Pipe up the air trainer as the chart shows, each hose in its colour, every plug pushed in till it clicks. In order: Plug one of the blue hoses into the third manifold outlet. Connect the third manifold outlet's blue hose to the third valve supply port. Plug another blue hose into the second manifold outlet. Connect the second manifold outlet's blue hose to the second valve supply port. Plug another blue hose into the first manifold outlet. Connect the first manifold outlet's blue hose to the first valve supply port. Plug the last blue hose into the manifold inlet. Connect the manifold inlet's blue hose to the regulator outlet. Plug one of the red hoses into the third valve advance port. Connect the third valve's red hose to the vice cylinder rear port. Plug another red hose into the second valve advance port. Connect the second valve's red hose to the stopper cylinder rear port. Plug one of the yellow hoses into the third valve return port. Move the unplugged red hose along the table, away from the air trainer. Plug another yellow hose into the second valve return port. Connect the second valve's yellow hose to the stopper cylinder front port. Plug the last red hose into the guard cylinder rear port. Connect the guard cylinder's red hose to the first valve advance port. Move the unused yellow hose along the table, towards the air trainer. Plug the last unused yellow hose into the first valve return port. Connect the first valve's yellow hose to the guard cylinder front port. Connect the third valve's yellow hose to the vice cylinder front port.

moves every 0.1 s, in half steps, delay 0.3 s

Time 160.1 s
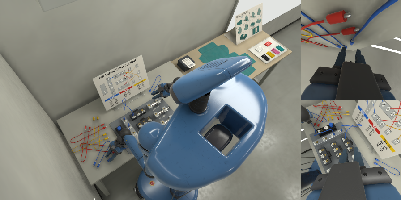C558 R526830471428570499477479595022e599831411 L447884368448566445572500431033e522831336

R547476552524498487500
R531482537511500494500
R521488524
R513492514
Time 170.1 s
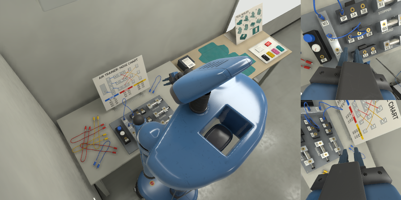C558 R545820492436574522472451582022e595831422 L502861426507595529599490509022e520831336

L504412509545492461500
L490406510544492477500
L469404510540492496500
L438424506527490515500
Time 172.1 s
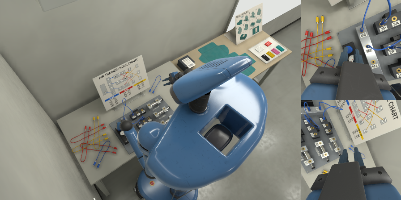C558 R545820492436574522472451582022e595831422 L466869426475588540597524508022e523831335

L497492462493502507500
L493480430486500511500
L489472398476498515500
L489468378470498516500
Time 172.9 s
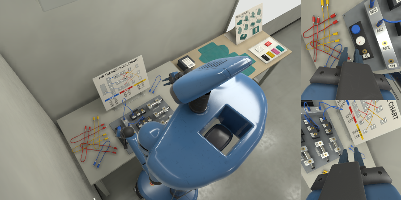C558 R545820492436574522472451582022e595831422 L464867404465590526593536502022e531829325

L492468383468482504500
L494476414476484503500
L496486446486488501500
L497492474492492500500
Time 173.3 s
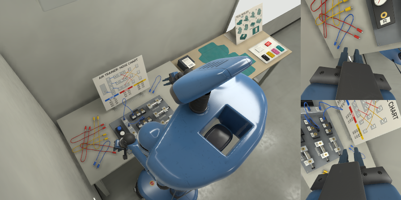C558 R545820492436574522472451582022e595831422 L462859374458591500591542501022e541825319

hold
L500500500
hold
hold
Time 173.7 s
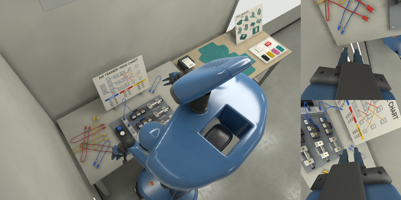C558 R545820492436574522472451582022e595831422 L461856361458590486590543504022e545824320

hold
B500495504
B499485511
B498475518
R507502507500500500500 B498466524
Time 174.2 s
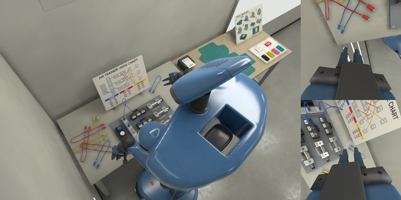C558 R545820492436574522472451582022e595831422 L461856361458590485590543504022e544825320

B498459529
B497455533
B497453535
B498453535
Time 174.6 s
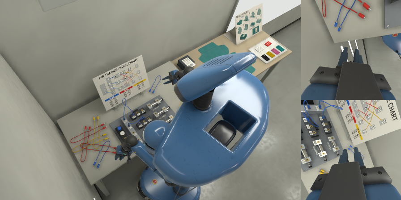C558 R545820497436574519467451580022e599831430 L468856361459590483590543509022e554825326

B498455533
B498460529
B498466525
B498474519
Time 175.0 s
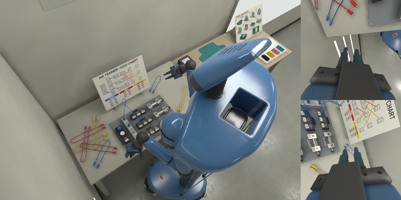C558 R548820508434574512459451577022e608831446 L485856365461589478588543518022e574825338

B499484512
hold
hold
hold
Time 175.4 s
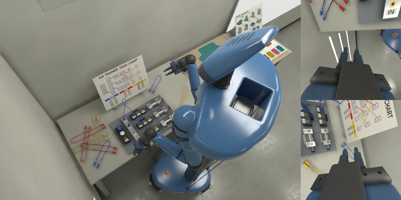C558 R548820517433574507453451573022e613831459 L497855369463589475587543525022e587825348

hold
hold
hold
hold
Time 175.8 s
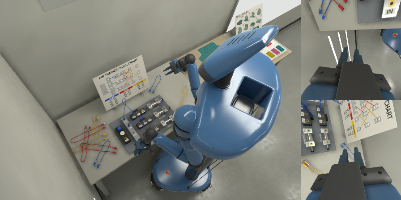C558 R547820516433574507452451573022e613831460 L497856369463590475587543526022e588825349

hold
hold
R500500498 L500502498
R500512500e500512500 L500512500e500512500
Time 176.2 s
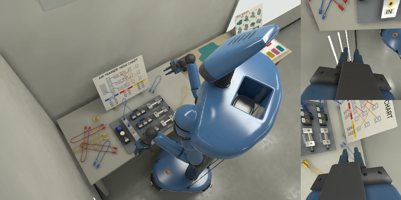C558 R548820517433574506453451573022e613831460 L498855369463589475587543526022e588825349

R500528502e500530500 L500528502e500530500
R500540502e500540500 L500538502e500540500
R500540500e500540500 L500538500e500542500
R500532498e498536502 L500532498e500536500
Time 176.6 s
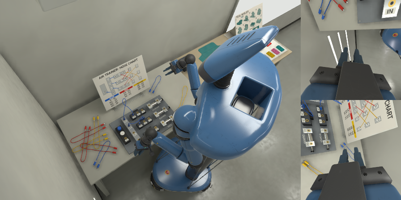C558 R547821516433574507453451573022e613832460 L498857369463590475587543526022e589825349

R500516498e498520502 L500516498e500520500
R500502500
hold
hold
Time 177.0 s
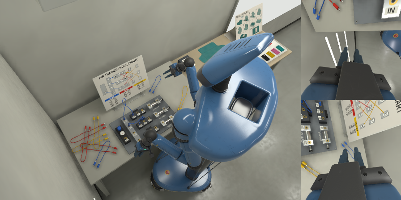C558 R548830517433574506453451573022e613840460 L498865369463590475587543526022e589834349

hold
hold
B501505493
B504515480
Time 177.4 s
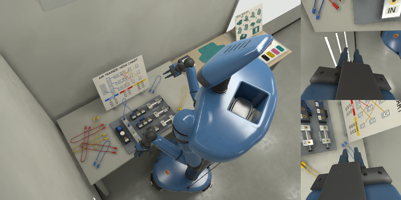C558 R548830517433574506453451573022e613841460 L498865369463590475587543526022e588835350

B507528464
B510539451
B512547441
B514551435
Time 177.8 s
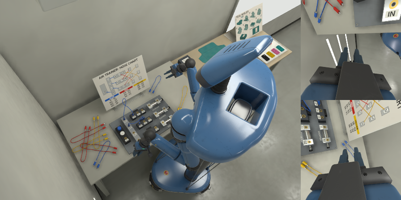C558 R550830517433574509456451575022e613841458 L494865371462589476587543522022e585835348

L498502500 B514551433
B514548436
B512543443
B509534455
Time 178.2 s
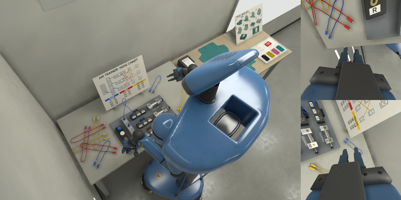C558 R555830509436574522470450582022e607841442 L473866376458590484590543506022e561835338

B505523470
B502511486
hold
hold
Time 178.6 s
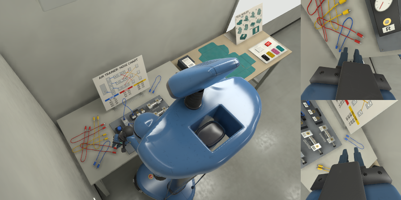C558 R559830504441574531483451585022e600841428 L457866386457590491590543491022e536835334

hold
hold
hold
hold
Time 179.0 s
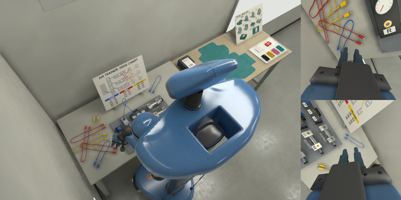C558 R561830504441574532485451586022e599841426 L457865387456589492590543490022e533835334

hold
hold
hold
B499496505
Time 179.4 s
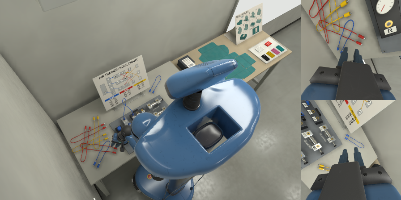C558 R560830503441574532485451586022e599841426 L456866387456590492590543490022e533835333

B498488516
B496478529
B495470540
B494463549
